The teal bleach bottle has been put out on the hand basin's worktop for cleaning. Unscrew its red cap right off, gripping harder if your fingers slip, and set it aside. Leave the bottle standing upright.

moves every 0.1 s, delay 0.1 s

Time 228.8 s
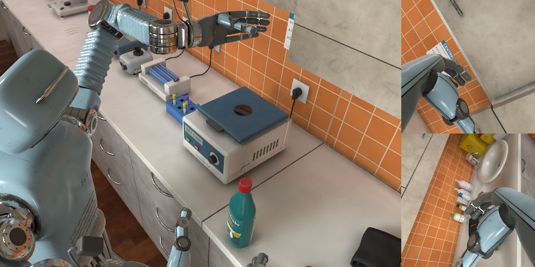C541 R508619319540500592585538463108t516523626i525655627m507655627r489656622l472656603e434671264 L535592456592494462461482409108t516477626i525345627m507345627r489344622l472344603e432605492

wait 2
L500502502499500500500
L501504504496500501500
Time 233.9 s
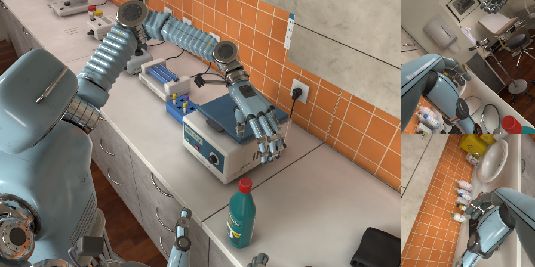C541 R508619320540500592585538463108t516523626i525655627m507655627r489656622l472656603e434671265 L532650406508598481461521590108t516477626i525345627m507345627r489344622l472344603e453604486

R505515510498495497500 L500504500t500490502i500512500l500509503
R510525515498493496500 L500506499t500490500i500512500m500512500r500512500l500512501e502506502
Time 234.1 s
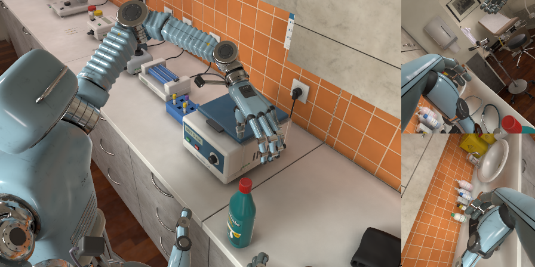C541 R509621321538500593586536465108t516523626i525655627m507655627r489656622l472656603e434674266 L532651407508598481461521590104t516473627i525353628m506352627r489352623l472350606e453604486

R512533520497491495500 L501507499t500488500i500512500m500512500r500512500l500511499e502507503
R513539525497490495500 L501509500t500490500i500512500m500512500r500512500l500511499e502507503
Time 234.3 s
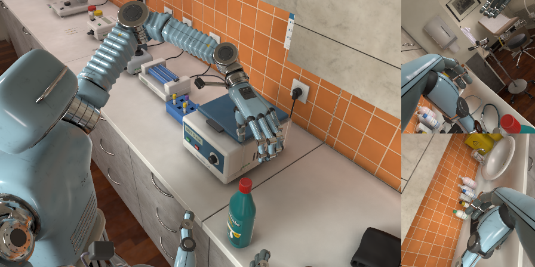C541 R511627325532501595589533469108t516523626i525655627m507655627r489656622l472656603e433682269 L533652406508598481461521590090t516466628i525359627m506359627r489359622l473358607e454606486

R514543528497490494500 L500509500t500492499i500512500m500512500r500512500l500511499e502506503
R514545529497490494500 L499510500t500494499i500505500m500505500r500505500l500505500e502506502
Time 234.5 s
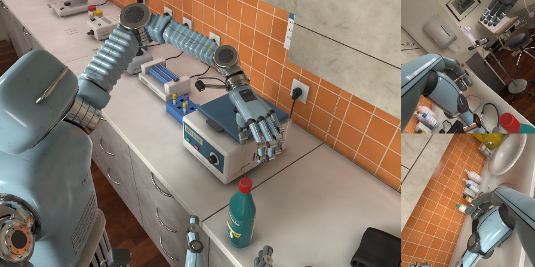C541 R514636331525502597593528476108t516523626i525655627m507655627r489656622l472656603e432691274 L533654406508598481461521590076t516460628i525368627m506368627r489367622l473365606e454607487

R514545529497491495500 L500510500t500495500i500505500m500505500r500505500l500504500e502506502
R514545528497492496500 L500510500t500490500
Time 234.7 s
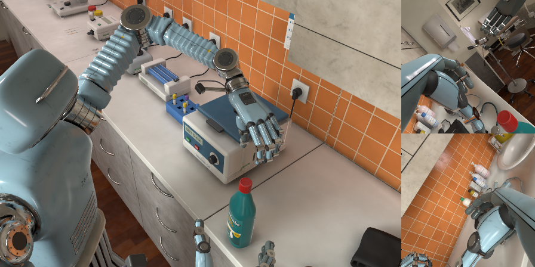C541 R516646337517503598596523483108t516523626i525655627m507655627r489656622l472656603e431698279 L533656406508598481461521590069t516457628i525372627m506372627r489371622l473369606e455608487

R513545529497492496500 L500510500t500497500i500504500
R513545529497493495500 L500511499t500498500i500501500
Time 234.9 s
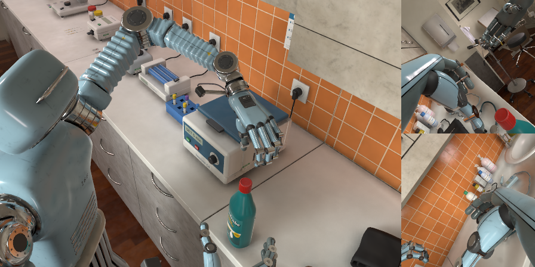C541 R519656344511505599597519488108t516523626i525655627m507655627r489656622l472656603e429704283 L533659406508598481461521590061t516451628i525374627m506374627r489374622l473371606e455609487

R513545529497493495500 L500510499t500499500i500501500m500501500
R513546529497493496500 L500510499t500491500i500506500m500504500
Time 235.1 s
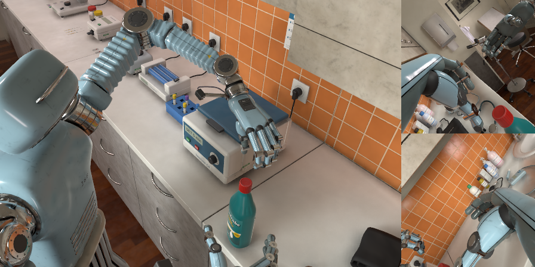C541 R522666350506506600599515493108t516523626i525655627m507655627r489656622l472656603e427708288 L533661406508598481461521590060t516452628i525376627m506374627r489374622l473371606e456610487

R512546529497493496500 L499510499t500497500i500499500m500501500
R512546528497493496500 L499511499t500496500i500501500m500501500
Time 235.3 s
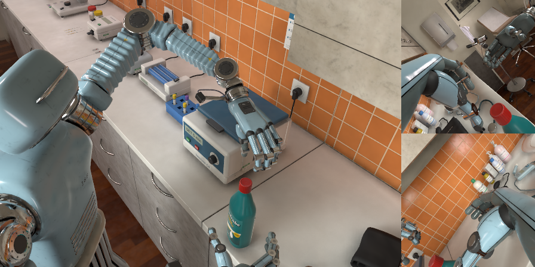C541 R524676357500508600599512499108t516523626i525655627m507655627r489656622l472656603e427711292 L533663406508598481461521590053t516447628i525379627m506377627r489374622l473371606e456611488

R512545528497494496500 L499510500t500501500i500496500m500498500
R511542526498494496500 L500509500
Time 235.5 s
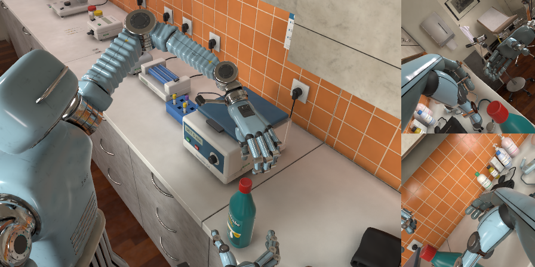C541 R527686363495510599600508504108t516523626i525655627m507655627r489656622l472656603e427713295 L533666406508598481461521590053t516446628i525377627m506376627r489374622l473371606e457611488

R510538524498494496500 L499508501500501500500
R508532520497496496500 L499507501
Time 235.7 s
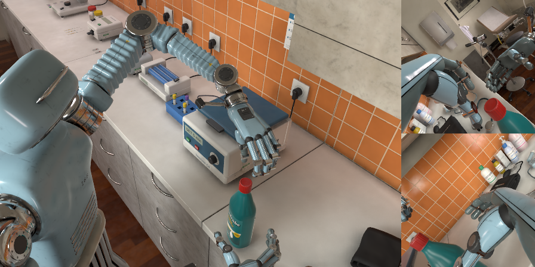C541 R528695369490512599599505509108t516523626i525655627m507655627r489656622l472656603e428715299 L533668406508598481461521590055t516447628i525375627m506375627r489374622l473371606e457612488

R507526516497497497500 L500505501500501500500
R505520511498497498500 L500503501
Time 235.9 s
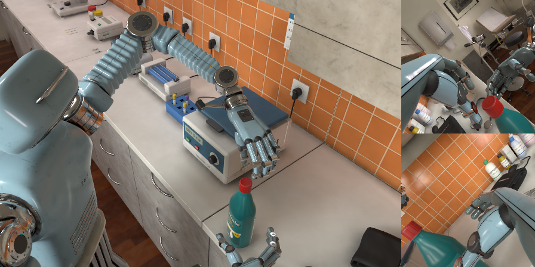C541 R530701373488514598599502512108t516523626i525655627m507655627r489656622l472656603e429716302 L533669406508598481462521590056t516447628i525375627m506375627r489374622l473371606e458613488

R503513507499498499500 L500503501
R501507504499499499500
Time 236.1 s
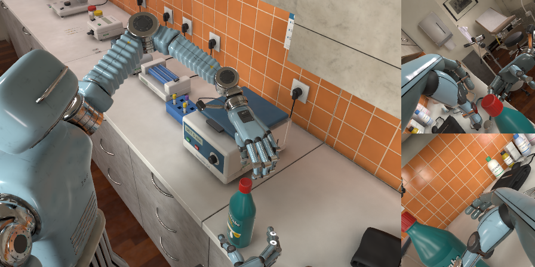C541 R531705375486515598599500514108t516523626i525655627m507655627r489656622l472656603e430716303 L533670406508598481463521590056t516447628i525375627m506375627r489374622l473371606e458613488

L499500500
hold
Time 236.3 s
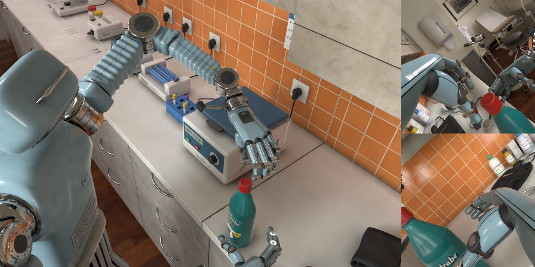C541 R531706376485516598599499515108t516523626i525655627m507655627r489656622l472656603e430717304 L533670406508598481463521590056t516447628i525375627m506375627r489374622l473371606e458613488

hold
R498503507501501500500 L499499500
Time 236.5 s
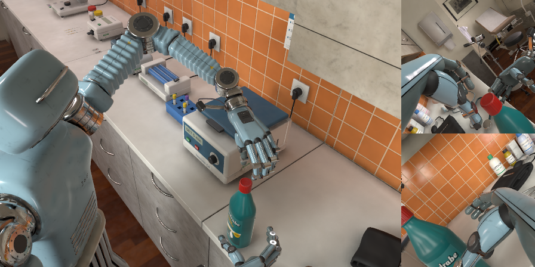C541 R531706376485516598599500515108t516523626i525655627m507655627r489656622l472656603e430716304 L533670406508598481463521590056t516447628i525375627m506375627r489374622l473371606e458613488

R497506517502503500500 L499497499
R496507525502504501500 L499496499
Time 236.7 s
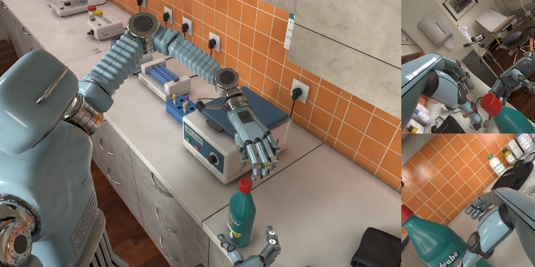C541 R531708380487514598599499513108t516523626i525655627m507655627r489656622l472656603e429718306 L533670406508598481463521590056t516447628i525375627m506375627r489374622l473371606e458613488

R495508530502504501500 L498496498
R496508533502504500500 L498495498
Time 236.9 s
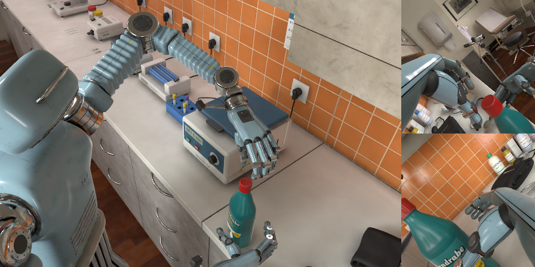C541 R530709386490513599600500510108t516523626i525655627m507655627r489656622l472656603e428720310 L532669406508598481463521590056t516447628i525375627m506375627r489374622l473371606e457613488

R497507533501503500500 L498495498
R497506529501503500500 L498495499
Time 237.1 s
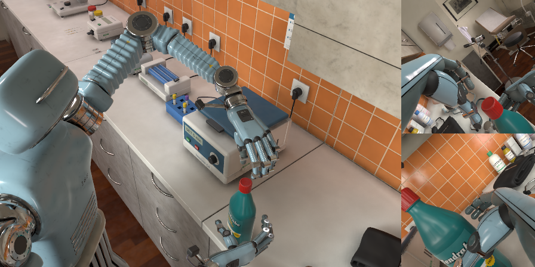C541 R529711393492512599600500508108t516523626i525655627m507655627r489656622l472656603e427722316 L532668405508598481463521590056t516447628i525375627m506375627r489374622l473371606e457612488

R498505524501503500500t500505500i500495500m500495500r500495500l500497502e499503516 L499496499
R498503519e502501507 L499497498
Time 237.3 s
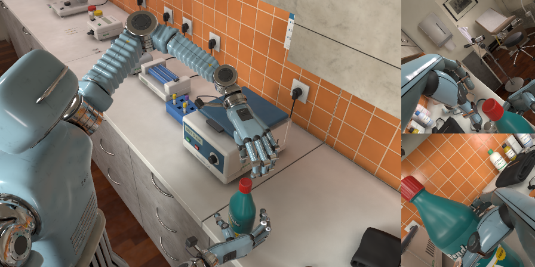C541 R529712399495511599600500505108t516524626i525654627m507654627r489654622l472655604e427723320 L532667405508598481462521590056t516447628i525375627m506375627r489374622l473371606e457612488

R499502513501501500500t500501500i500499500m500499500r500496500l500498502e502500505 L499498498
R500501506t500504501i500497501m500498500
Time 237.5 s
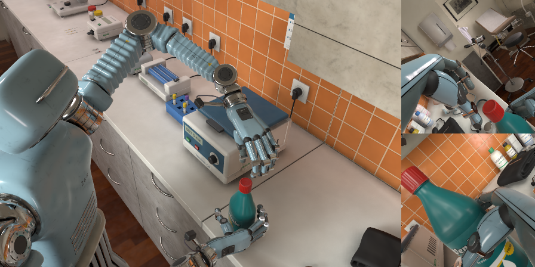C541 R529712402496510599600500505107t516527626i525651627m506651627r489651622l472653605e427723321 L532667405508598481462521590056t516447628i525375627m506375627r489374622l473371606e457612488

Rt500501500i500499500m500499500
Rt500504500i500497500m500498500
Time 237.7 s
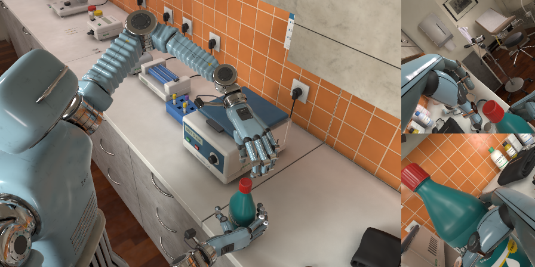C541 R529713403496510599600500504104t516529627i525649628m506650627r489651622l472653605e427723322 L532666405508598481463521590056t516447628i525375627m506375627r489374622l473371606e457611488

Rt500504500i500496500m500497500r500493500
Rt500504500
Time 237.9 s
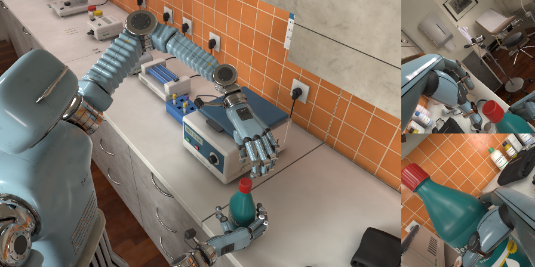C541 R529713402496510599600500504101t516531627i525648628m506649627r489649622l472653606e427723322 L532666405508598481463521590056t516447628i525375627m506375627r489374622l473371606e457611488

Rt500503500m500497500r500494500
Rt500502500i500498500r500497500
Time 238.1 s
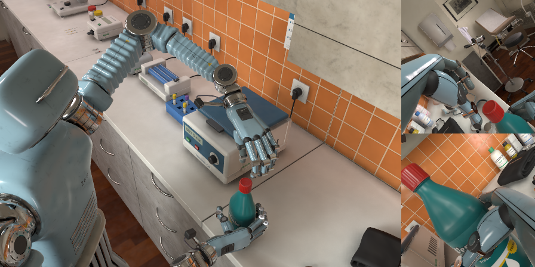C541 R529713402496510599600500504096t516533627i525646628m506647627r489643622l472653606e427723322 L532666405508598481463521590056t516447628i525375627m506375627r489374622l473371606e457611488

Rt500502501m500498500
Rt500501502
Ri500499500r500499500
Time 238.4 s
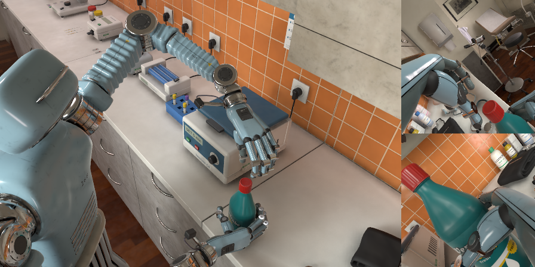C541 R529713402496510599600500504095t516534628i525644628m506646627r489642622l472653606e427723322 L532666405508598481463521590056t516447628i525375627m506375627r489374622l473371606e457611488

Rt500502501m500499500r500498500
Rt500503499i500499500
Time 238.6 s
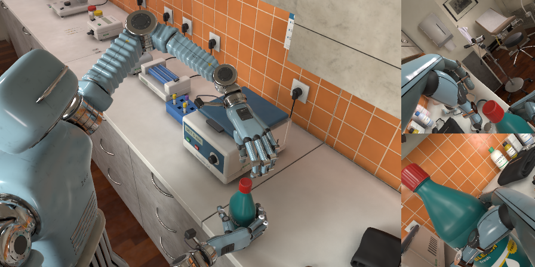C541 R529713402496510599600500505095t516533629i525644628m506645627r489642622l472653606e427723322 L532666405508598481463521590056t516447628i525375627m506375627r489374622l473371606e457611488

Ri500499500m500499500
Rt500501498i500499500m500499500r500499500
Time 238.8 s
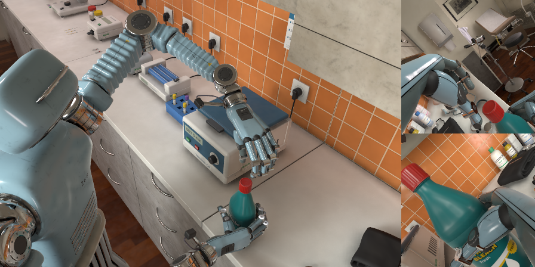C541 R529713402496510599600500504092t516535629i525643628m506645627r489641622l472653606e427723322 L532666405508598481463521590056t516447628i525375627m506375627r489374622l473371606e457611488

Rt500501499i500499500m500499500
Ri500499500m500499500
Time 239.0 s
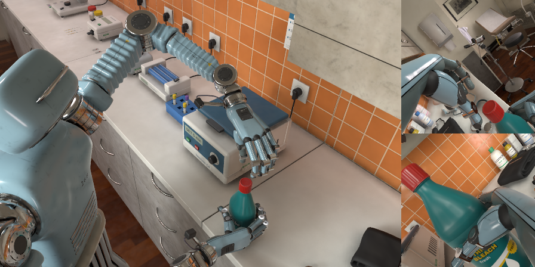C541 R529713402496510599600500505091t516536627i525643628m506644627r489640622l472653606e427723322 L532666405508598481463521590056t516447628i525375627m506375627r489374622l473371606e457611488

Rt500501500r500499500
Ri500499500m500499500
Rt500501500
Rt500502500i500497500m500497500r500498500
Rt500502500
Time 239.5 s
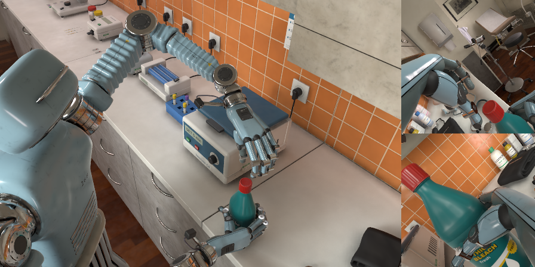C541 R529713402496510599600500505085t517539627i524640628m506641627r489638622l472653606e427723322 L532666405508598481463521590056t516447628i525375627m506375627r489374622l473371606e457611488

Rt500503500r500497500
Rt500503500i500498500m500498500r500497500
Ri500497500m500497500r500497500
Rt499503500i500497500m500497500r500497500
Rt499504500i500497500m500497500r500499500
